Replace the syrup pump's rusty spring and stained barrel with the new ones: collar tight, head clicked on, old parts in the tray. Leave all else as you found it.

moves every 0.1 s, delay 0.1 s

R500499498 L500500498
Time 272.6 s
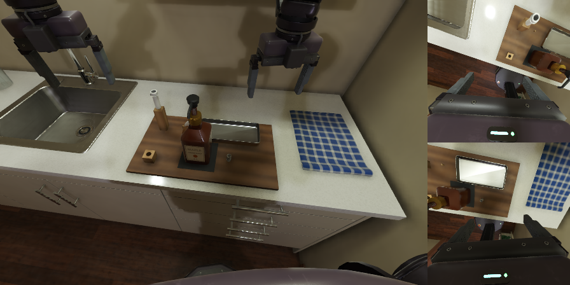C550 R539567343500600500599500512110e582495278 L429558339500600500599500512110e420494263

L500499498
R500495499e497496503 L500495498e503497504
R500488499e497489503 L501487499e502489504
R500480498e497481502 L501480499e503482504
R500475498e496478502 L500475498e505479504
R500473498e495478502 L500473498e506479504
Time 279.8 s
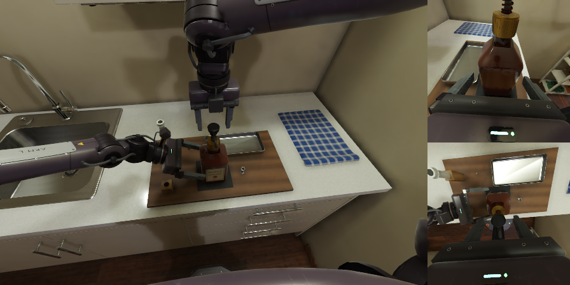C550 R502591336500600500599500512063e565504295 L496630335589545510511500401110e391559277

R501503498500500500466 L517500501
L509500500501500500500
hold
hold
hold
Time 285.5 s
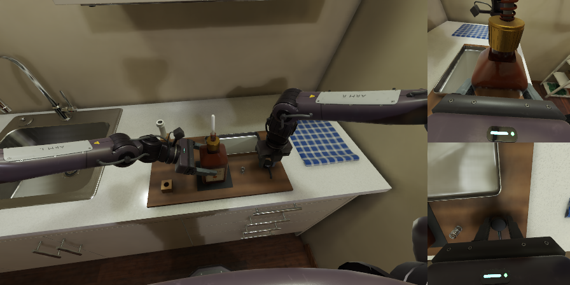C550 R554651344500600499599500512051e601545299 L502631336589545511512500401088e393560280

hold
hold
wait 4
R499498498
hold
hold
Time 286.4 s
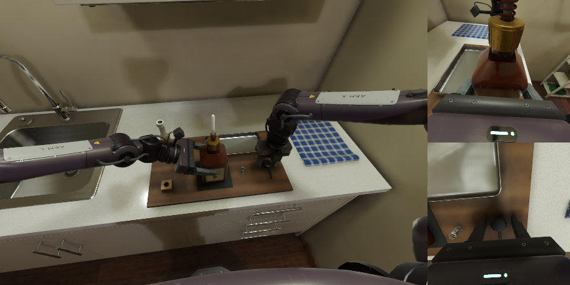C550 R554650344500600499599500512055e601545299 L502631336589545511512500401088e393560280

hold
R500487498
R499472498500500500485
R497458498
R494448498e499477495
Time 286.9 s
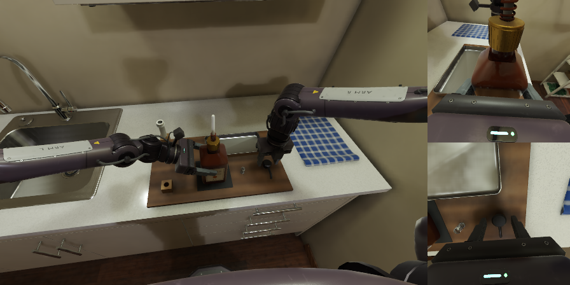C550 R553642344500600500599500512055e603541297 L502631336589545511512500401088e393560280

R487442497e496474496
R481440496500500500500e489469498
R476442495e482462498
R471444494e475458497
R468446493e470458496
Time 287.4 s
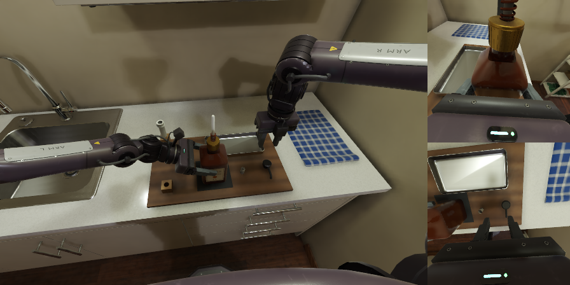C550 R544611342500600500599500512040e597522294 L502631336589545511512500401088e393560280

R465447493e467459494
R462449493e464464494
R459452492e460466491
R456455492e458470491
R455459492e455473490
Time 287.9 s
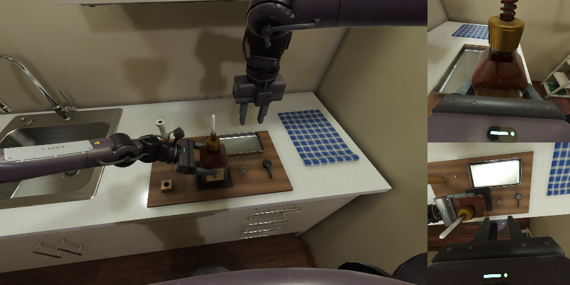C550 R523583339500600500599500512040e578502289 L502631336589545511512500401088e393560280

R456469492e458481492
R460481492e464491498
R471500494
R483518496
R494534497
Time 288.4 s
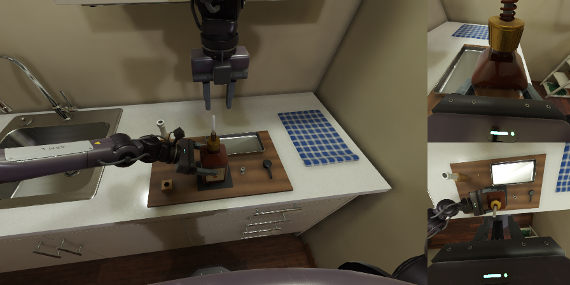C550 R503574336500600500599500512040e563498289 L503631336589545511512500401088e394560280

R500544498
R501541499
R501533499500500501470
R501526498
R501521498
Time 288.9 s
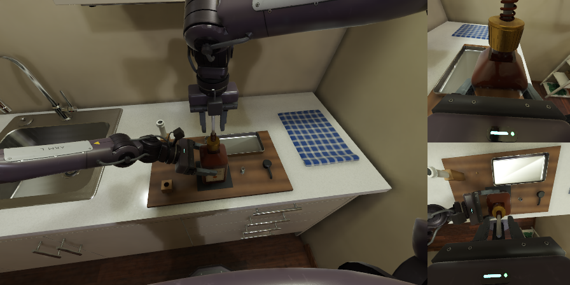C550 R502595336500600499599500512040e565507297 L503631336589545511512500401088e393560280

R501511499501500500500
hold
R500499498
hold
hold
R500488498
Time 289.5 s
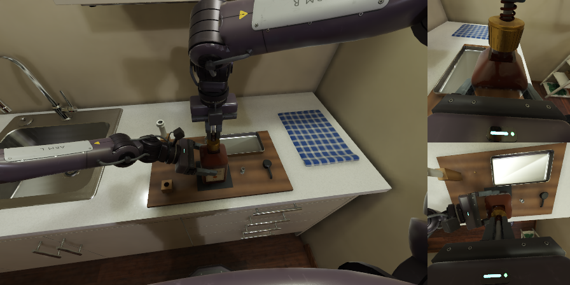C550 R502599336500600500599500512015e566509298 L502631336589545511512500401088e393560280

R500475498
R501462499
R501454499e492481483
R500450499e488478480
R501452499e485478478
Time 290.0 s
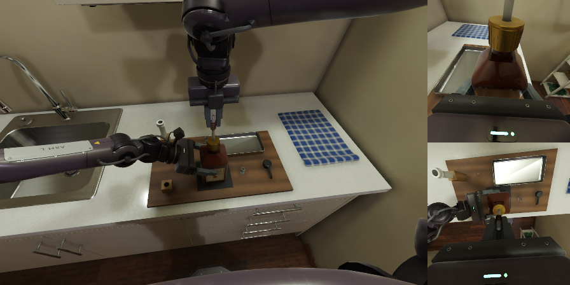C550 R502581336499600500599501512015e564500291 L503631336589545511512500401088e393560280

R502463501e484481480
R504477505e486489488
R507499511
R510519515
R512538519
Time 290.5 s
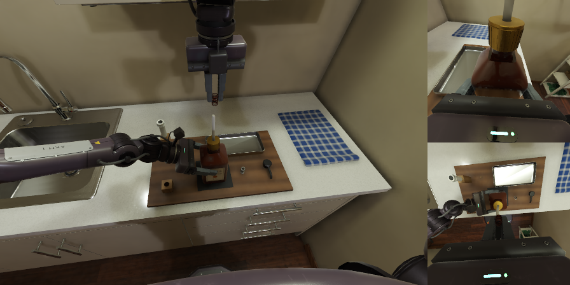C550 R504570340500600500599500512015e561496287 L503631336589545511512500401088e393560280

R513549521
R513555521
R512557520e506537531
R511558519e505541531
R512559518e503544528
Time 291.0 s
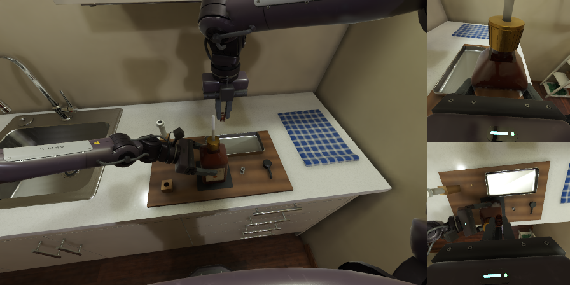C550 R510598351500600499599500512015e565513302 L502631336589545511512500401088e393560280

R511558517e501544524
R510558517e498546521
R509557515e495543517
R507554511e494541513
R504545506e493533509
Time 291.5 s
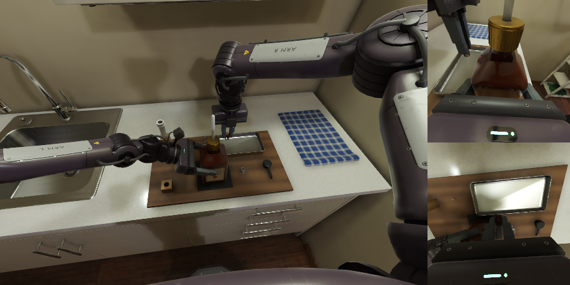C550 R515631361500600499599500512015e565536311 L502631336589545511512500401088e393560279

R502536501e495529506
R501526499e496526505 Le503498504
R501517499500500500513e495518503
R500508499e494509502
hold
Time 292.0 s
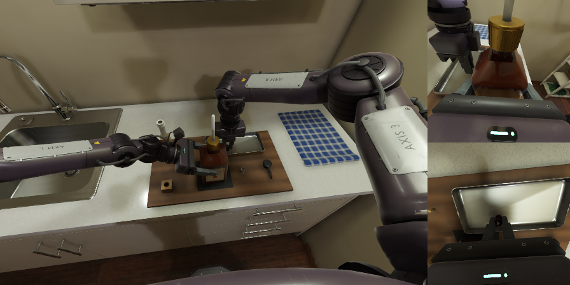C550 R516647362500600500599500512015e564546313 L502631336589545511512500401088e393559280

hold
hold
hold
hold
hold
R501487499500500500528
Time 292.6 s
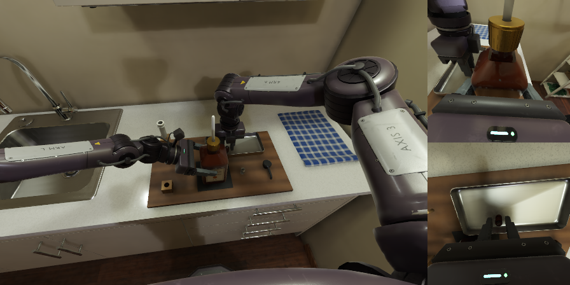C550 R516648362500600500599500512028e564547314 L502631336589545511512500401088e393560280

R501472498
R498457494
R495448489
R494441486e502469492
R492440483e498459487
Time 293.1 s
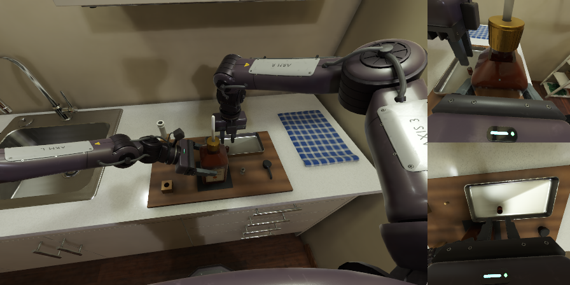C550 R515628359500600500599500512042e568534311 L502631336589545511512500401088e393560280

R491440480e494455484
R490440479e492458482
R489441478e490459479
R489442477e488459475
R489443476e487462473
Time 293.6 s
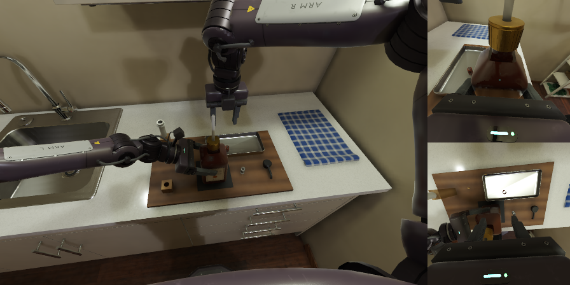C550 R509594349500600500599500512056e566510299 L503631336589545511512500401088e393560280

R488446475e486466472
R489457476e487474476
R490470478e489481480
R493490484e494491491
R496510489e500502503
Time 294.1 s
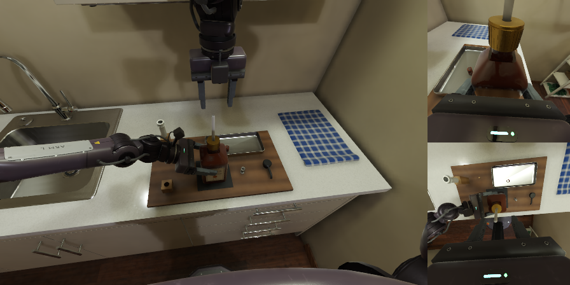C550 R503571337500600500599500512056e562496287 L503631336589545511512500401088e394560280

R498530494e505514515
R500543497e507522522
R501549499
R501549499
R501542498
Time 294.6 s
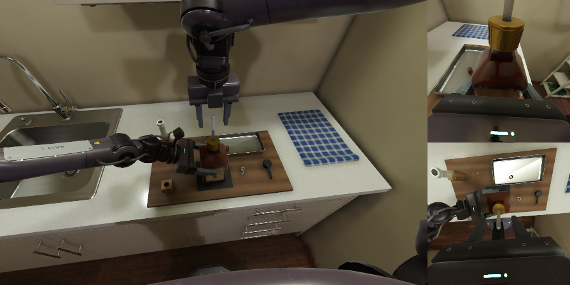C550 R502592336500600499599500512056e565506297 L502631336589545511512500401088e393560280

R501534498501500500472e501523517
R501526499e501520514
R501523498
R501515498
hold
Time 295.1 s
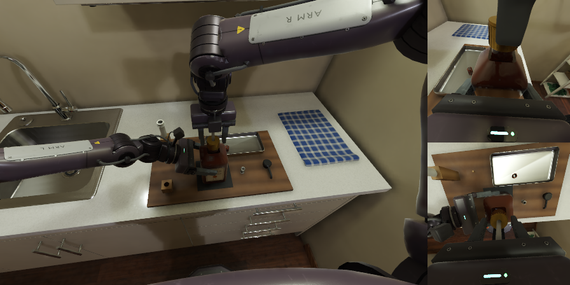C550 R501607336500600500599500512040e566514302 L502631336589545511512500401088e393560280

hold
hold
hold
R501504498499486500500
R501504498499471500500
R501504498499459500500e493493496
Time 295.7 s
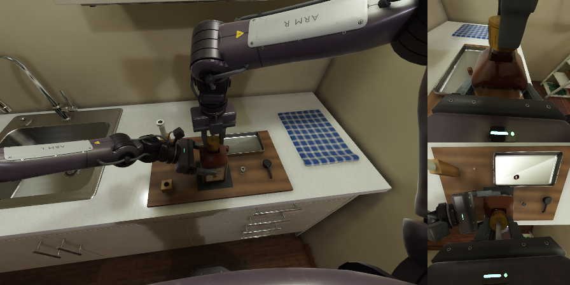C550 R502607336500600501595500532038e565513302 L502631336589545511512500401088e393560280

R500504498499450500500e491490494
R500504498499445500500e491490494
R500504498499444500500e490490494
R500504498499444500500e489491494
R500504498499443500500e493497498
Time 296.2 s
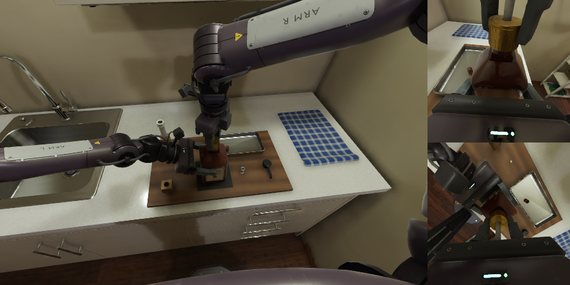C550 R502607336500600500526500597038e562506297 L502631336589545511512500401088e393560281

R500504497499443500500e495500500
R500504497500444500500e496502502
R500504497500444500500e496503503
R500504497500443499500e496503503
R500504496500443499500e496504503
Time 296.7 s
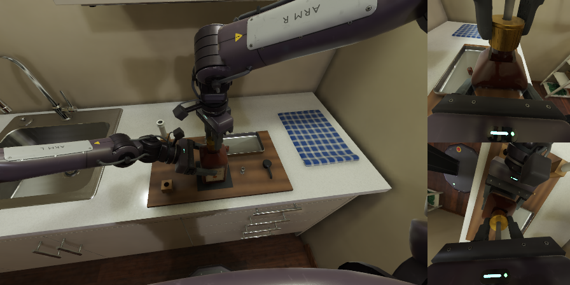C550 R502607336500600500429500570038e561505296 L502631336589545511512500401088e393560280

R500504496499444500500e497504503
R500504496499444500500e496501501
R500504496499443500500e497502502
R501504496499443500500e498505504
R501504496500444500500e498503503
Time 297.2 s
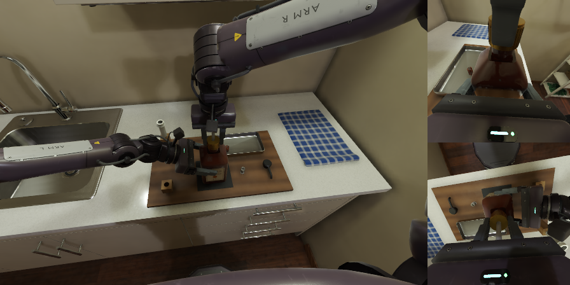C550 R502606336500600500403500474038e561505296 L502631336589545511512500401088e393560280

R501504496500444500500e498503503
R502504496500444499500e497502502
R502504496500444499500e497503502
R502504496500443499500e498504504
R502504497500443499500e497503503
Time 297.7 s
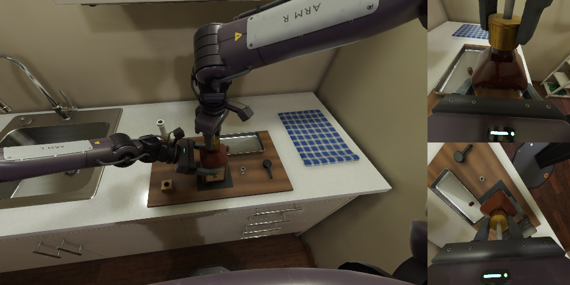C550 R501606336499600501475500403038e562505296 L503631336589545511512500401088e393560280

R502504497500444499500e496502502
R502504497500446499500e497502502
R502504497500449499500e496501501
R502504498500459500500e496501501
R502504498500470500512e499505504
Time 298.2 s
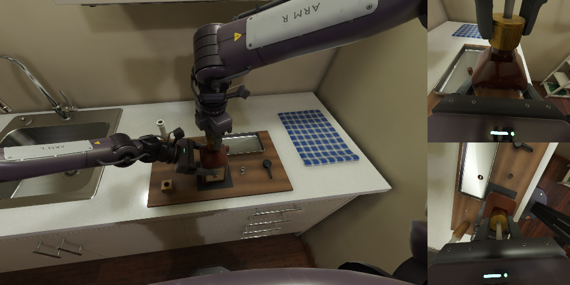C550 R501606336499600500563500422038e561504296 L503631336589545511512500401088e394560280

R502504498500483500500e500506506
Re499505504
hold
hold
hold
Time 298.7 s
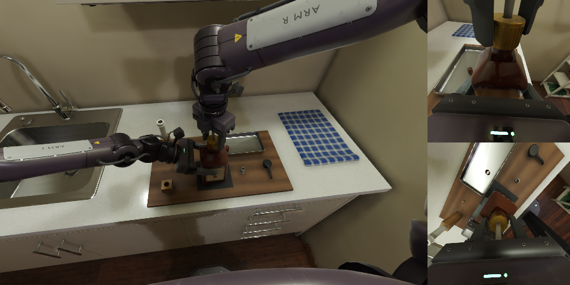C550 R502607336500600500573500432050e561505296 L503631336589545511512500401088e393560280

R501500499500502500500
R501500499500513500500
R501501499500527500500
R501501499500541500500
R502500499500551499500
R502500499500555499500
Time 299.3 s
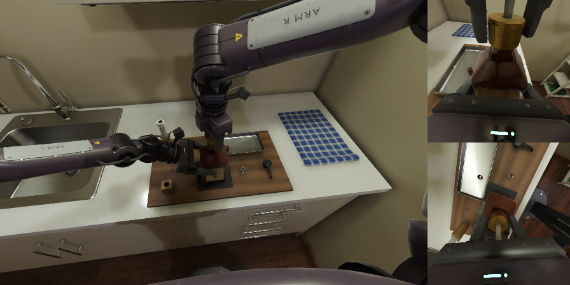C550 R501607336500600500534500406050e564509299 L502631336589545511512500401088e393560280

R501500498500555500500
R501500498500556500500
R501500499500556500500
R501500499500556500500e502511507
R501500499500556500500
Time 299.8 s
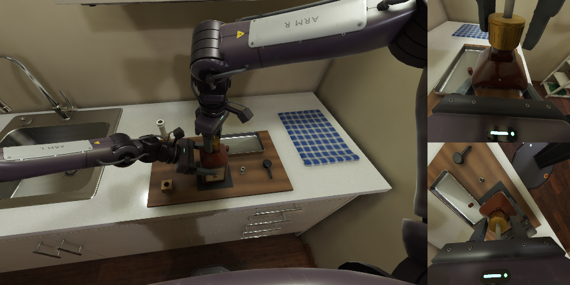C550 R502607335500600500437500423050e567516304 L502631336589545511512500401088e393559280

R501500499500556500500e498503502
R502500499500556500500e497500500
R501500498500556499500e496500500
R501499498500556500500e497502502
R501499499500555500500e497501501
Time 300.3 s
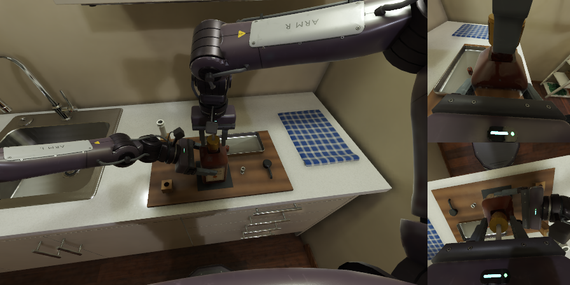C550 R502607335500600500401500517050e567517304 L502631336589545511512500401088e393559280

R501499499500555500500e497501501
R501499499500556500500e497501501
R501499499500556500500e498501501
R501499499500555500500e497500501
R501499498500555500500e498502501
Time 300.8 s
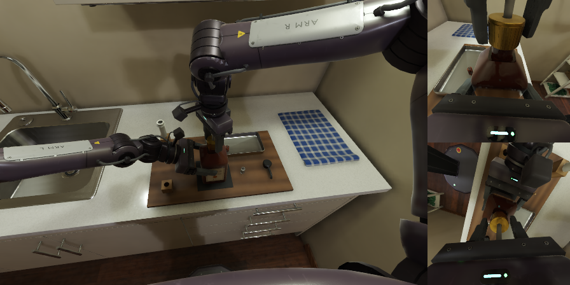C550 R502607335500600500466500594050e567517304 L503631336589545511512500401088e393560280

R501500498500555500500e497501501
R501500499500555500500e497502501
R501499499500556500500e497500501
R501499498500555500500e498502502
R501499498500553500500e497501501
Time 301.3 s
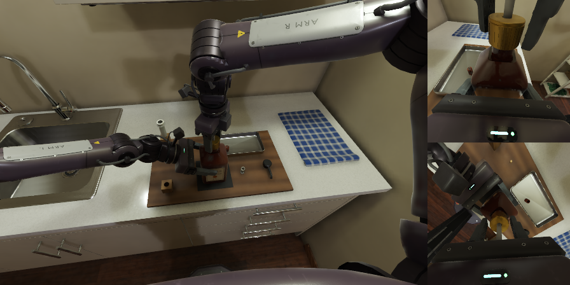C550 R502607335500600500564500577050e567517304 L503631336589545511512500401088e394560280

R501500499500551500478
R500499499500541500500e499506503
R500500499500528500500
R501500499500515500500
hold
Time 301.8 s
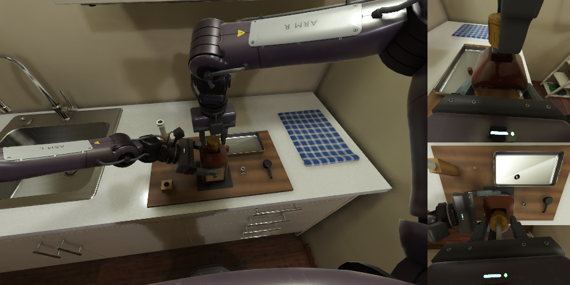C550 R502607335500600500599500513042e568519305 L502631336589545511512500401088e393560280

hold
hold
hold
R501499498500487500500
R501499498500471500500
R501499498500458501500e495491496
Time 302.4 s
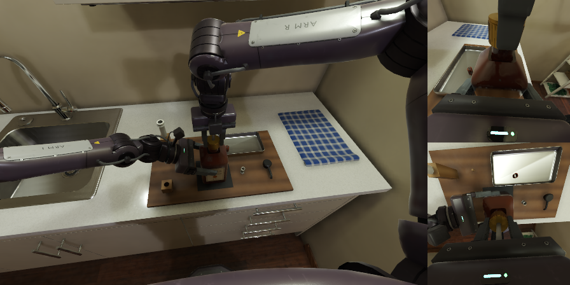C550 R502607335500600500597500525038e567518304 L503631336589545511512500401088e393559280

R500499498500451501500
R500499498500447500500
R500499498500445501500e493489494
R500499498500444501500
R500499498500444500500
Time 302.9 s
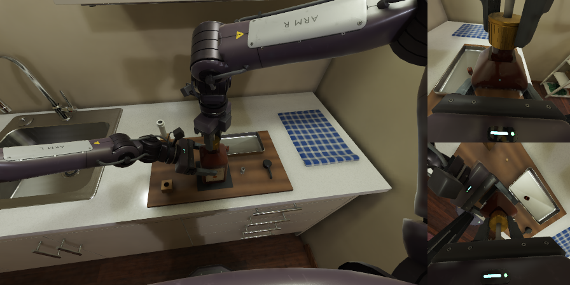C550 R502607336500600500535500594038e565512301 L502631336589545511512500401088e393560280

R500499497499445500500e490488492
R500499497499445500500
R500499497499444500500
R500499497499444500500e493495496
R500499496499445500500
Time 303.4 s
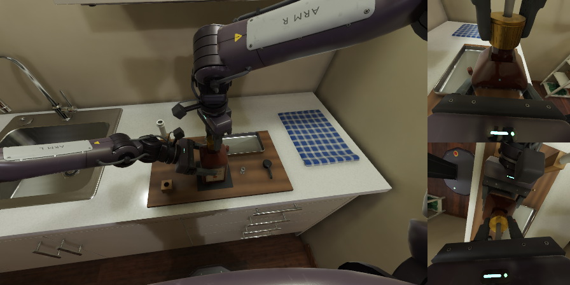C550 R502607336500600501436500577038e562506296 L502631336589545511512500401088e393560280

R500499496499445500500e496500500
R500499496499444500500e499504504
R500499496499444500500e498503503
R501499496499445500500e497501502
R501499496499445500500e497501502
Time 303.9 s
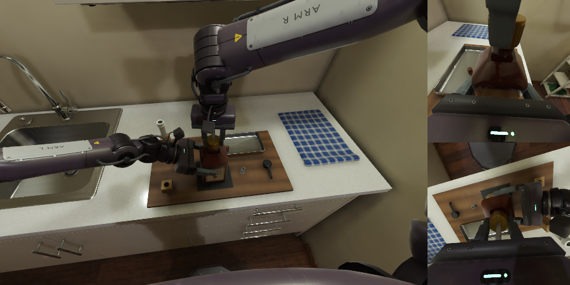C550 R502607336500600501401500483038e561505296 L502631335589545511512500401088e393559280

R501499496500445500500e496501501
R501499496500445499500e497502501
R502499497499444499500e498503503
R502499497499444499500
R502499497500445499500e497501501
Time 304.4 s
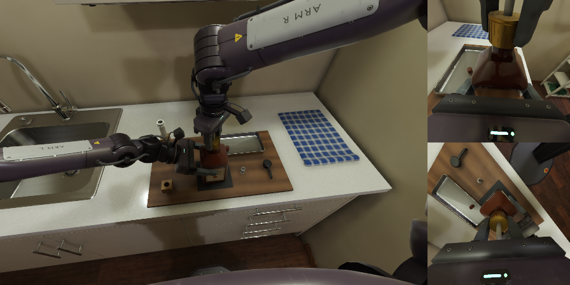C550 R501607336500600500466500406038e561504295 L503631336589545511512500401088e394560280

R502499497500445500500e500505504
R502499498500446500500e498502502
R502499498500450500500e498502502
R502499498500460500500
R502499498500472500512
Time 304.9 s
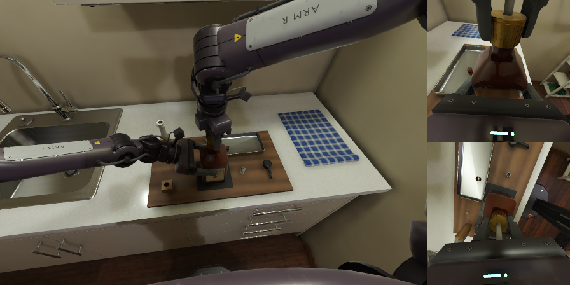C550 R502607336500600500559500419038e561505296 L503631336589545511512500401088e394560280

R502499498500485500500
hold
hold
hold
hold
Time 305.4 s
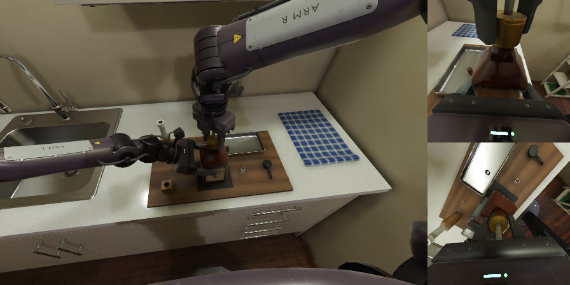C550 R502607335500600500574500432050e560504295 L502631336589545511512500401088e394560280

R500500499500502500500
R500500499500513500500
R501499499501527500500
R501499499501541500500
R501500499500550500500
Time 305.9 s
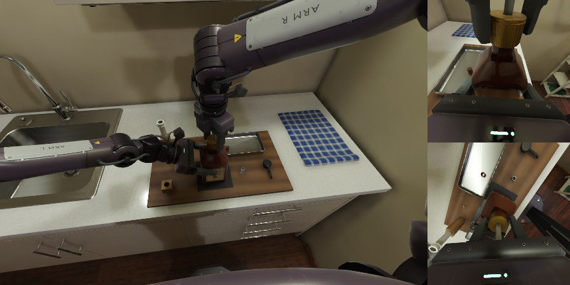C550 R502607336500600500551500414050e562506297 L503631336589545511512500401088e394560280

R501499499500554500500
R501499499500555500500
R501500498500555500500
R501500498500555500500
R500499499500555500500
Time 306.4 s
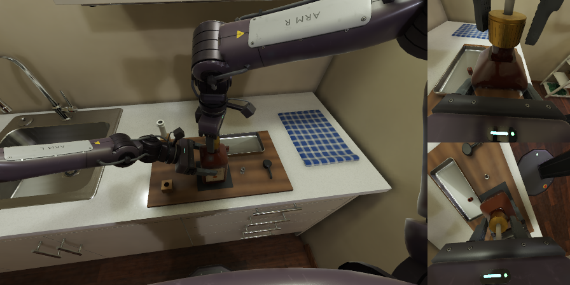C550 R502607335500600500453500412050e566514302 L502631336589545511512500401088e393560280

R500499499500555500500e501511506
R501500498500555500500e498503502
R501499498500555500500
R501499499500555499500e496500501
R501500499500556499500e496501501
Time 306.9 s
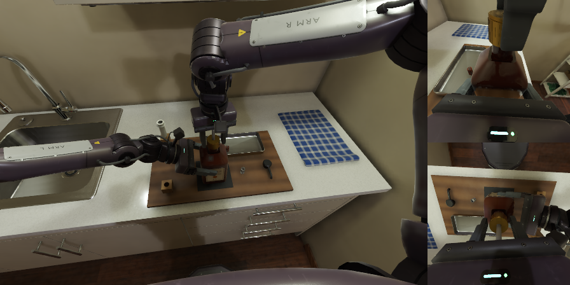C550 R502607335500600500400500496050e567517304 L503631336589545511512500401088e393560280

R500499499501555500500e497499500
R501500498500555500500e499502501
R501499498500555500500e497500500
R501500499500555500500e498502501
R501499499500555500500e497500501
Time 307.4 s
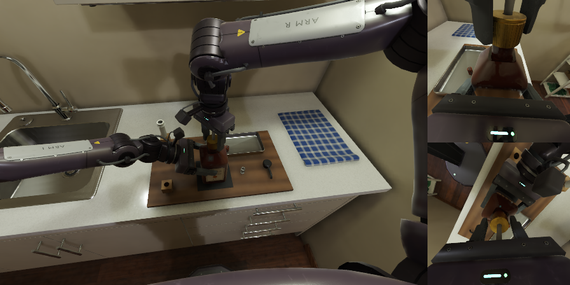C550 R502606335500600500446500584050e567516304 L502631336589545511512500401088e393560280

R501499498500556500500e498502502
R500499498500556500500e497501501
R501500499500555500500e498503502
R501500499500555500500e497500500
R501500498500555500500
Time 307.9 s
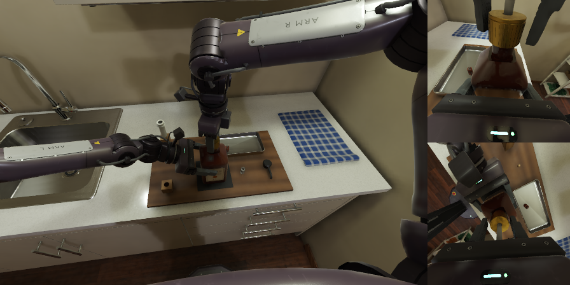C550 R502607336500600500547500589050e567517304 L503631336589545511512500401088e393560280

R501499498500554500500e500507504
R501499499500551500478e498501501
R500499499500540500500
R500499498500528500500e498502502
R501499499500515500500
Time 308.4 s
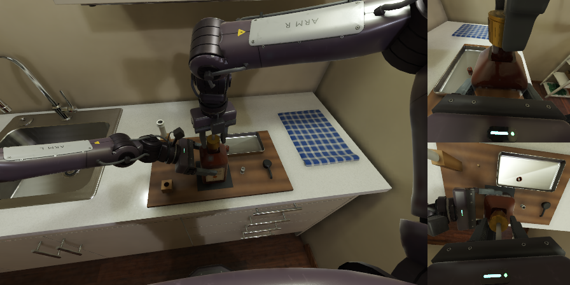C550 R502607335500600500598500520050e567518304 L503631336589545511512500401088e394559280

hold
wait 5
R501500499
hold
hold
R501500499500487500500
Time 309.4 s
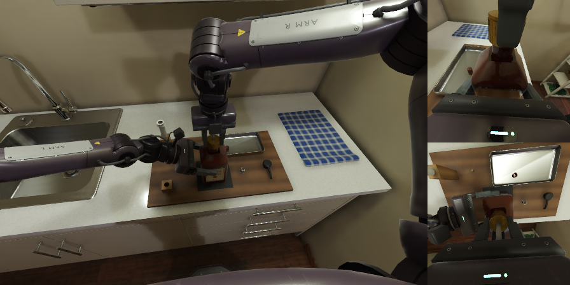C550 R502607335500600500599500512038e567518304 L503631336589545511512500401088e394560280

R501500499500472500500
R501500499500459500500e496492495
R501500498500450500500
R501500498500446500500
R501500498500445501500e493488493
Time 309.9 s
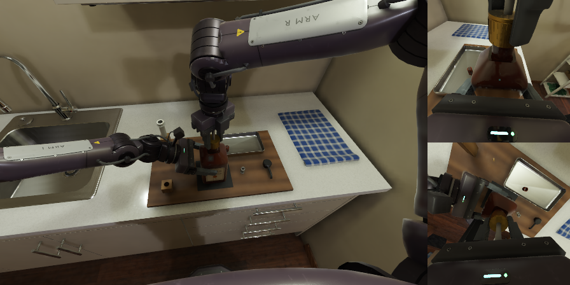C550 R502606336500600500562500578038e566513302 L503631336589545511512500401088e393560280

R500500498500445501500
R500500498500445500500
R500500497500444500500e491489493
R500500497499444501500
R500500497499444500500
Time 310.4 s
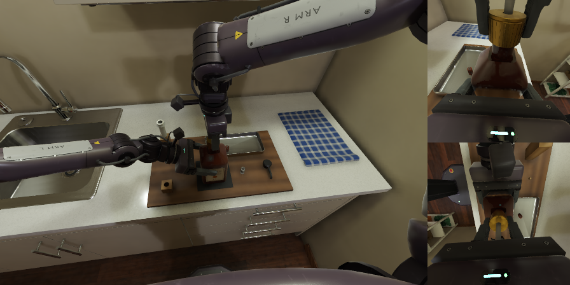C550 R502606336500600500463500593038e562506297 L502631336589545511512500401088e393560280

R500500496500445500500e494496497
R500500496499445500500e498502501
R501500496499444500500e497502501
R501500496499444500500e498501501
R501500496499445500500e498503504
